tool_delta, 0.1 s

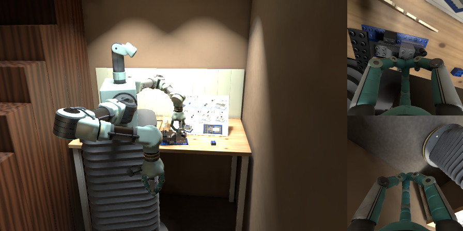R -85 641 881, 1 100 0, -1 0 100, 0, tips 0 -6 146, 7 6 146, -6 6 147. L 27 730 1678, 0 100 0, 71 0 70, 0, tips 0 9 133, 7 -3 134, -6 -3 134. Base. Camera 810, 0 34 94, 100 1 0

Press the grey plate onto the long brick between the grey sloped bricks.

R500500500t500503498i495498498m504497498 L501499514500500500500t500497499i497501497m504501497 B500500500
